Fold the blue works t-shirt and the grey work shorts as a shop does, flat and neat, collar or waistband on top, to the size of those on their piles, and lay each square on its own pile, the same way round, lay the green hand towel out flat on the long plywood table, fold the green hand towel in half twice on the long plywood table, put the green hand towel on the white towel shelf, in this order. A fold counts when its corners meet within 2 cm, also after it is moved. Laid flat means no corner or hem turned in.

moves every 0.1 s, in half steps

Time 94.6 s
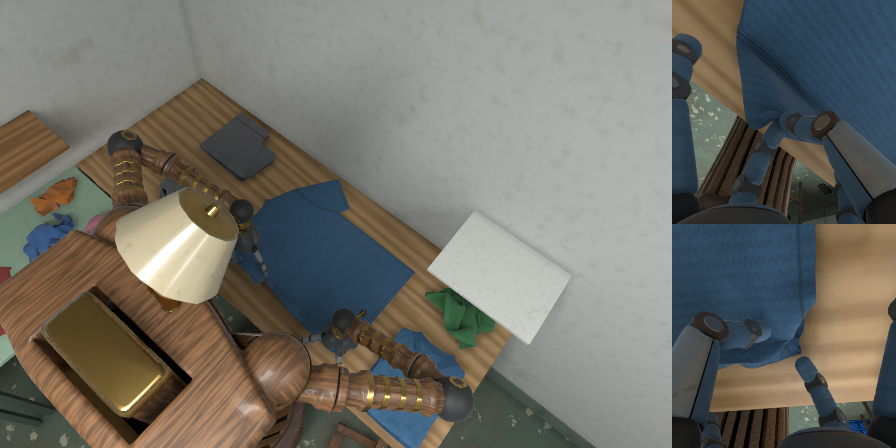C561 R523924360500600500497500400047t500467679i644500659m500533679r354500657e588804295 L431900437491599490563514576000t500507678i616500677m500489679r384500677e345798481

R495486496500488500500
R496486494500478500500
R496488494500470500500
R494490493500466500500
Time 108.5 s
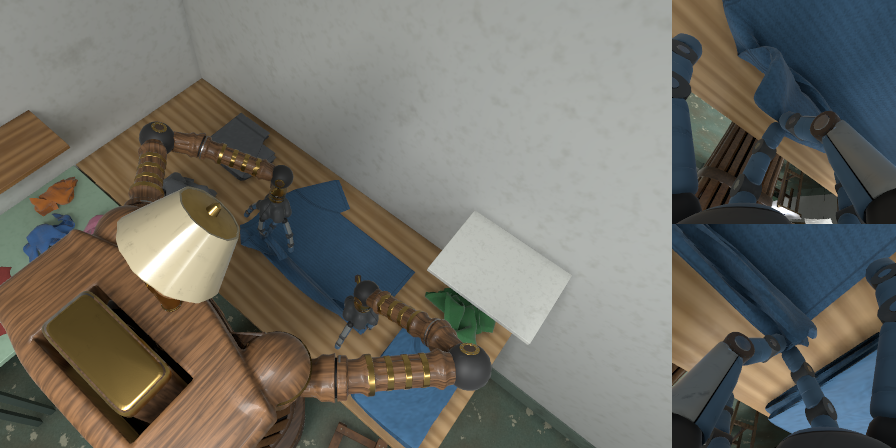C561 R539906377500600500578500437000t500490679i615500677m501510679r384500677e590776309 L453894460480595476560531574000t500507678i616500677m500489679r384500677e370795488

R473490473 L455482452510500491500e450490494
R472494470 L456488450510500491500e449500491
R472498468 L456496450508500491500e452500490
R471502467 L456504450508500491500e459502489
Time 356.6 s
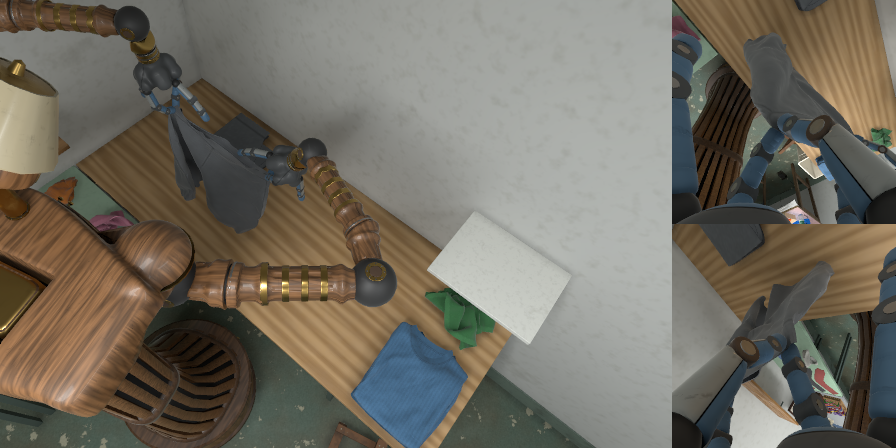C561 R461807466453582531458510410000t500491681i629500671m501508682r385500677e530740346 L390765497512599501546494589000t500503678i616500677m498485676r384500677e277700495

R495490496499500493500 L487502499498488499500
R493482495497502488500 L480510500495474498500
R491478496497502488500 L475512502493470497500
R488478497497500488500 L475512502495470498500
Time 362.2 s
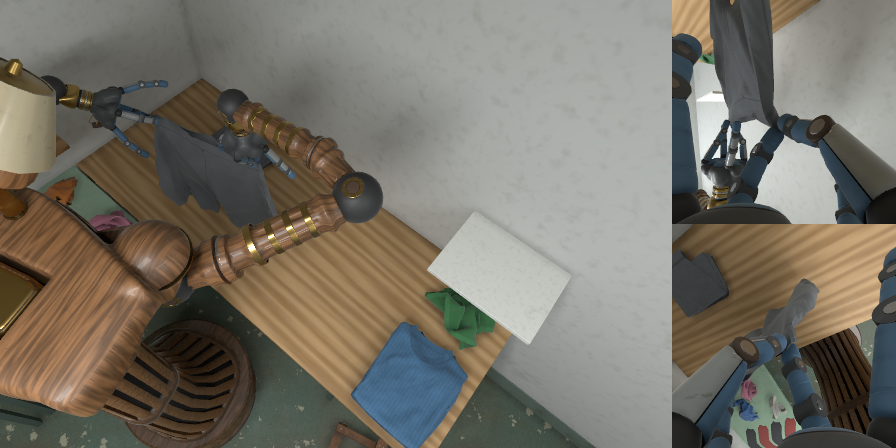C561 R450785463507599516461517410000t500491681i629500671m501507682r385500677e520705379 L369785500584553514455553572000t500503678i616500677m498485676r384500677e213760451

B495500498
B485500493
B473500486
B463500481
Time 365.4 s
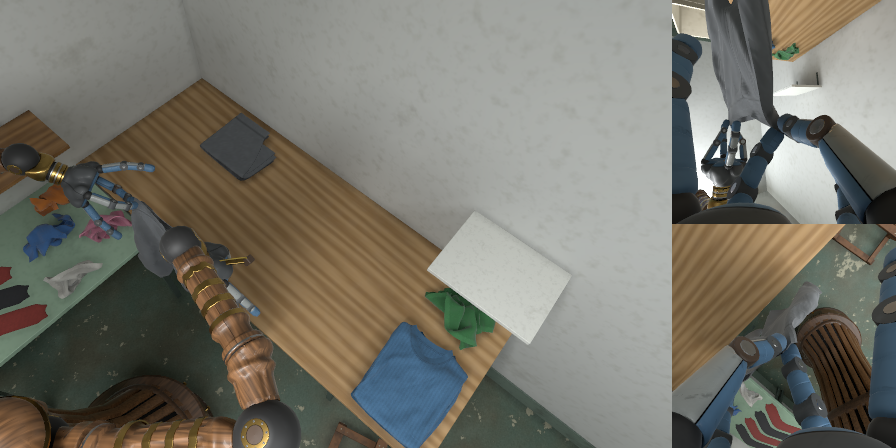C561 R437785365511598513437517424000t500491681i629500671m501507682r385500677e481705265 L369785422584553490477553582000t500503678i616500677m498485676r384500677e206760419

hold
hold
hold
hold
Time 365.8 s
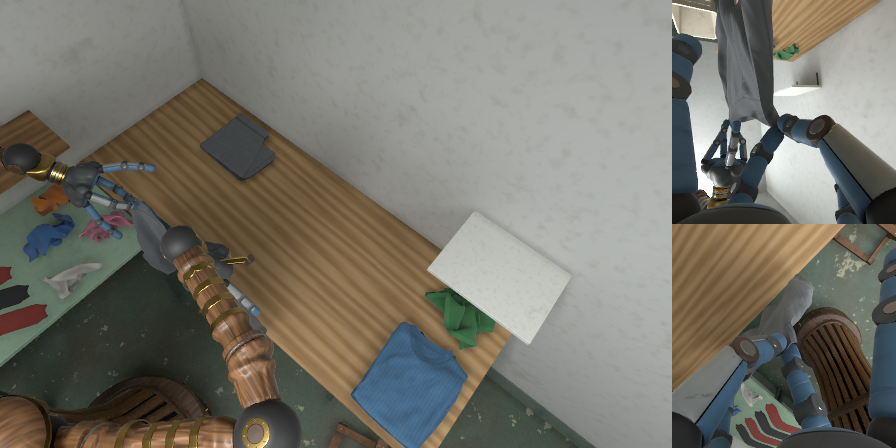C561 R438785365511599513437517424000t500491681i629500671m501507682r385500677e481705265 L369785422584553490477553582000t500503678i616500677m498485676r384500677e206760419

hold
hold
hold
hold
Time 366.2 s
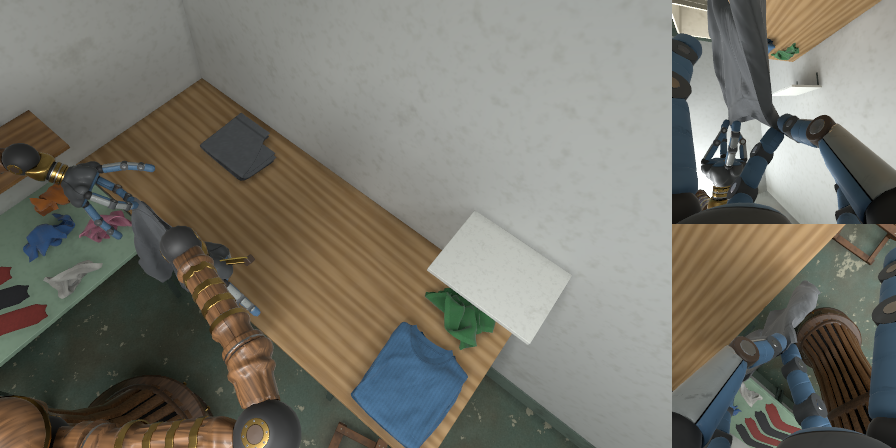C561 R437785365511598513437517424000t500491681i629500671m501507682r385500677e480705265 L369785422584553490477553582000t500503678i616500677m498485676r384500677e206760419

hold
hold
R500502496 L499502497
R500508496e501512503 L499508497e505512504
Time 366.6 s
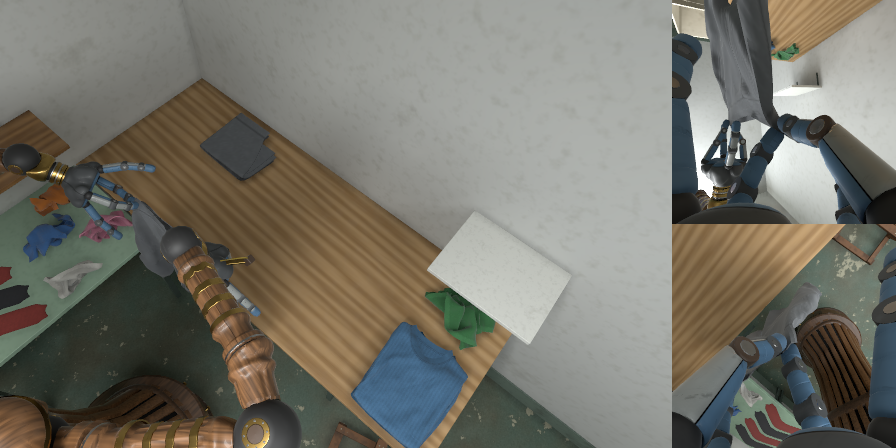C561 R438786365511598513437517424000t500491681i629500671m501507682r385500677e481705265 L369786422584553490477553582000t500503678i616500677m498485676r384500677e206760419

R500518496e501522503 L500516496e505520504
R499526497e501532503 L500526496e505528504
R499532497e500538504 L499534497e503536503
R499540497e500542504 L499540497e504544502
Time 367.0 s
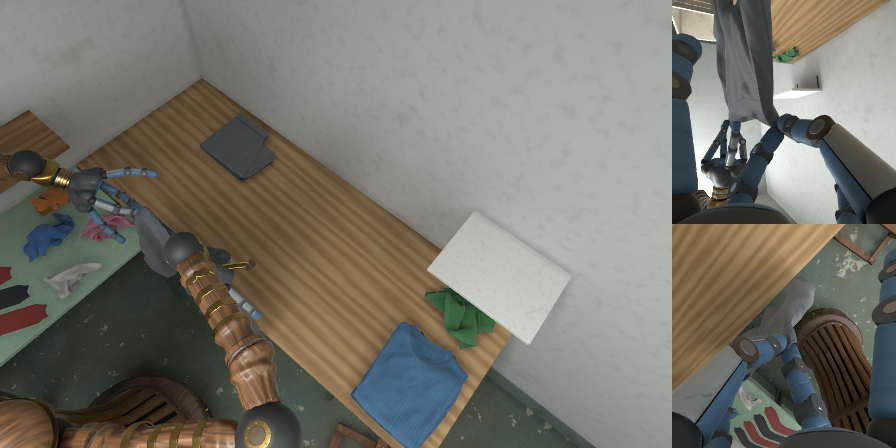C561 R437793365511599513437517424000t500491681i629500671m501507682r385500677e481711265 L369793422584553490477553582000t500503678i616500677m498485676r384500677e206766419

R500548496e502546505 L499546497e504546502
R500544496e501544503 L499542497e504542502
R500538496e501542503 L498540495e503540503
R500538496e501542503 L498538495e505540504
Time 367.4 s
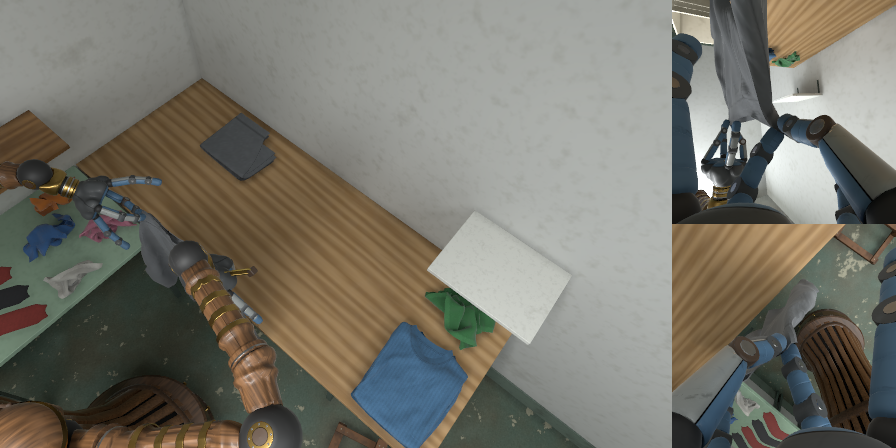C561 R438803365511598513437517424000t500491681i629500671m501507682r385500677e481721265 L369803422584553490477553582000t500503678i616500677m498485676r384500677e206776418

R500538496e501542503 L499538497e505542504
R499536497e501540503 L499534497e505538504
R499536497e500540504 L500536496e505538504
R499536497e501540503 L500536496e505538504
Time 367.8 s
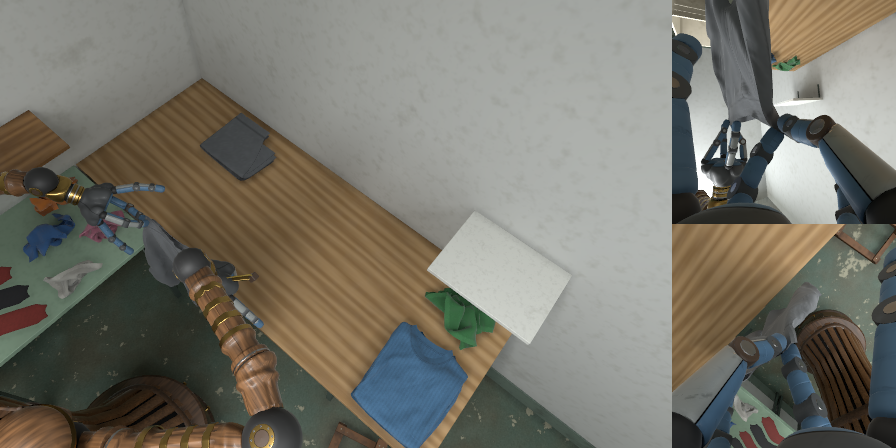C561 R437812365511598513437517424000t500491681i629500671m501507682r385500677e481729265 L369812422584553490477553582000t500503678i616500677m498485676r384500677e206784418

R500536496e499540502 L499536497e505540504
R500538496e499542502 L499538497e505542504
R500540496e501546503 L499540497e505544504
R499542497e501546503 L499540497e505544504
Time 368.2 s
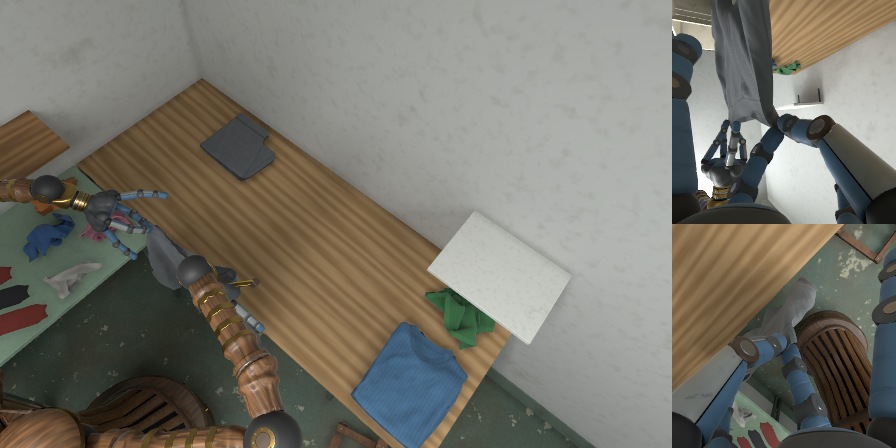C561 R437821365511598513437517424000t500491681i629500671m501507682r385500677e481739265 L369821422584553490477553582000t500503678i616500677m498485676r384500677e206794419

R499542497e501546503 L499542497e503544503
R500540496e501546503 L499542497e505544504
R500540496e501544503 L500540496e505544504
R499540497e501542503 L500538496e505542504
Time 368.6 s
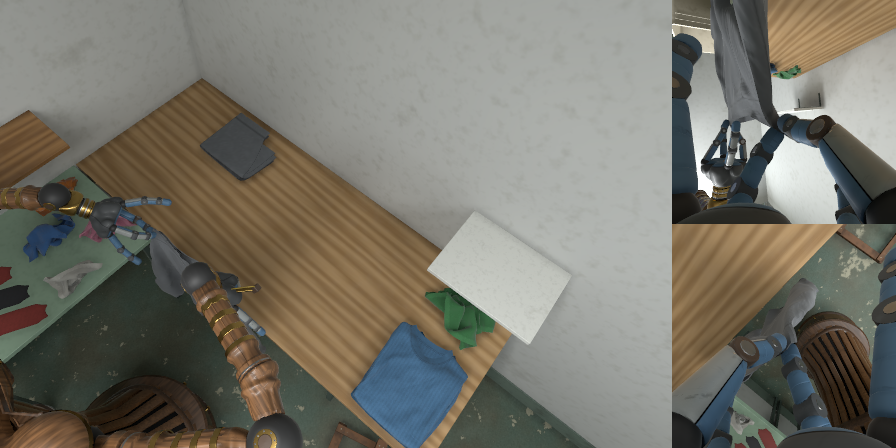C561 R437831365511599513437517424000t500491681i629500671m501507682r385500677e481748265 L369831422585553490477553582000t500503678i616500677m498485676r384500677e206804419

R501538498e500542504 L499538497e503540503
R501538498e501542503 L499536497e503540503
R500538496e501542503 L499538497e503542503
R500538496e501542503 L499538497e503542503
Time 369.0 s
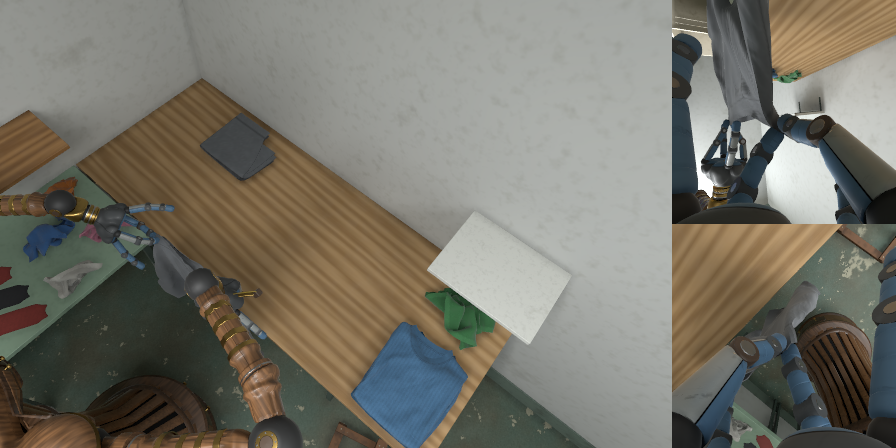C561 R438840365511599513437517424000t500491681i629500671m501507682r385500677e481757265 L369840422585553490477553582000t500503678i616500677m498485676r384500677e206813419

R499536497e501542503 L499536497e503540503
R499538497e501542503 L499538497e503540503
R499540497e501542503 L499540497e503540503
R500536496e499540502 L499536497e505540504
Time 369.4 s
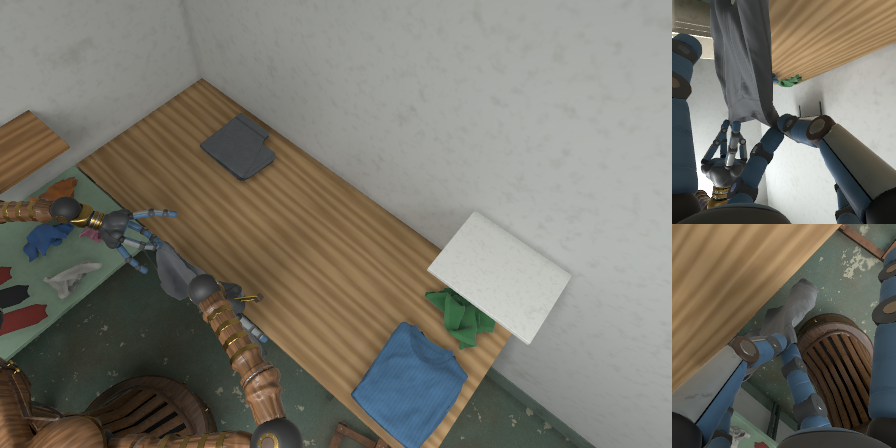C561 R437849365511599513437517424000t500491681i629500671m501507682r385500677e481766265 L369849422584553490477553582000t500503678i616500677m498485676r384500677e206821419

R500528496e500538500 L500526496e504536506
R499518497e499528502 L500516496e504524506
R501508498e501516503 L499508497e505514504
Le505510502
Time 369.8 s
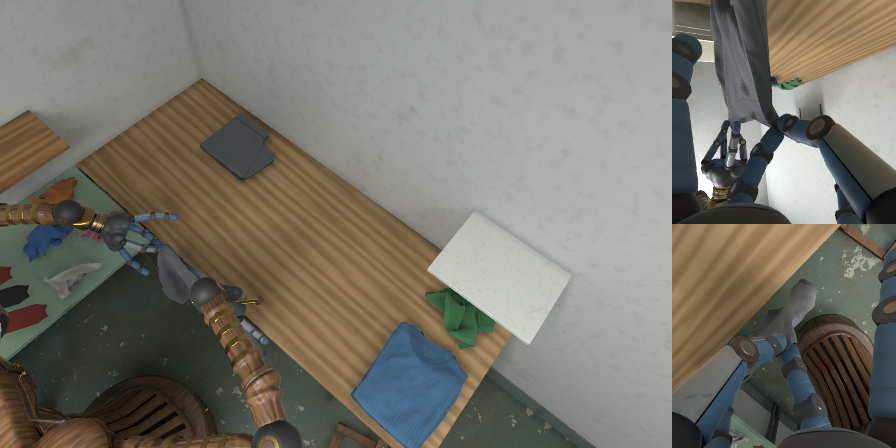C561 R438852364511598513437517424000t500491681i629500671m501507682r385500677e480772265 L369852422584553490477552582000t500503678i616500677m498485676r384500677e206826419

hold
hold
L499500497
hold
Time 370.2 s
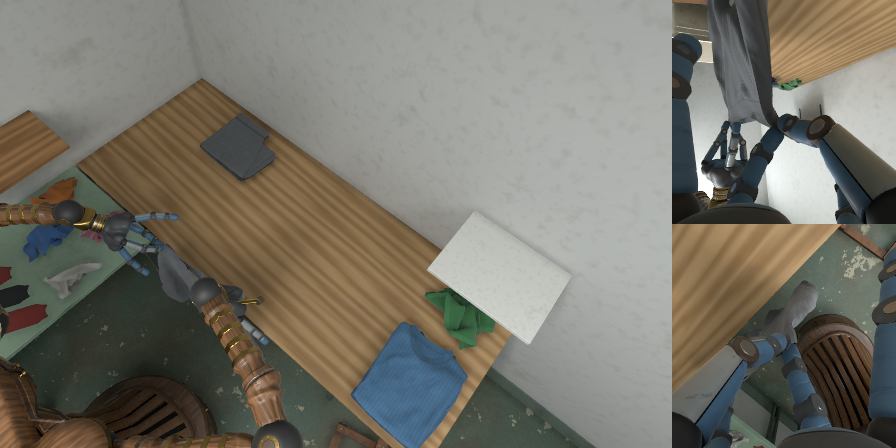C561 R438853364511599513437517424000t500491681i629500671m501507682r385500677e481772265 L369852423584553490476552582000t500503678i616500677m498485676r384500677e206826419

R498498499 L496498498500500500500
hold
L498496499
hold
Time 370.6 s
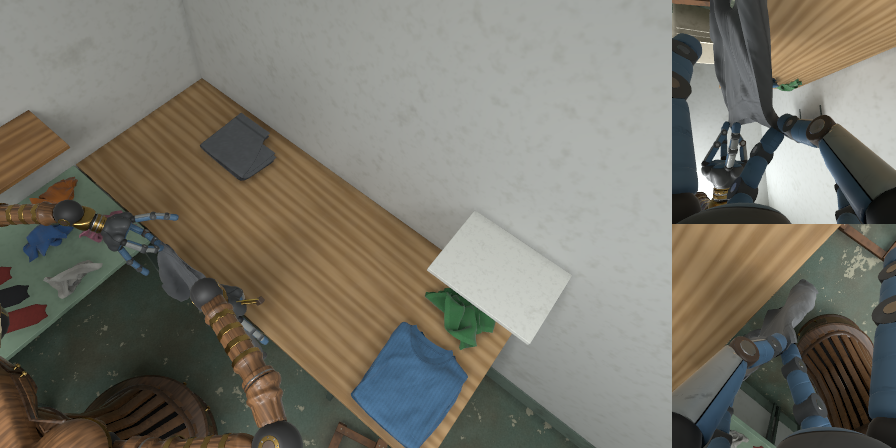C561 R438853364511598513437517424000t500491681i629500671m501507682r385500677e481773265 L369852423584554491476551582000t500503678i616500677m498485676r384500677e206826419

hold
R498498499 L498498499500500500500e502488505
Le499472506
Le499464506
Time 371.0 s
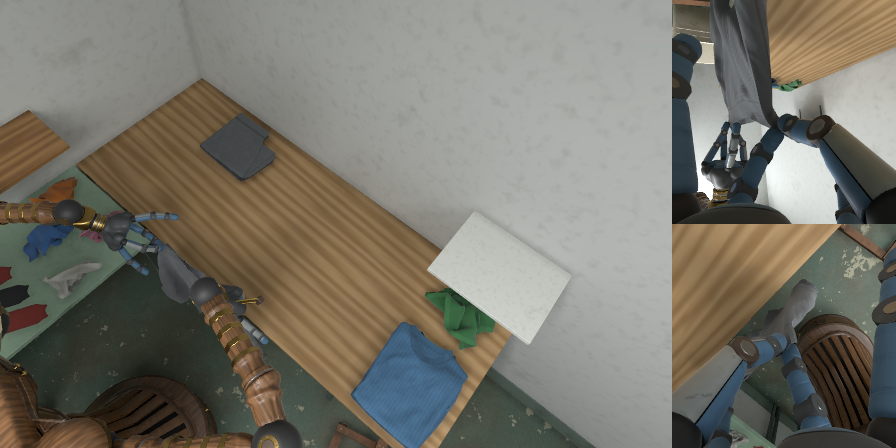C561 R438853365511599513437517424000t500491681i629500671m501507682r385500677e481773265 L369852423584554490476552582000t500503678i616500677m498485676r384500677e206823420

Le502472505
hold
hold
hold
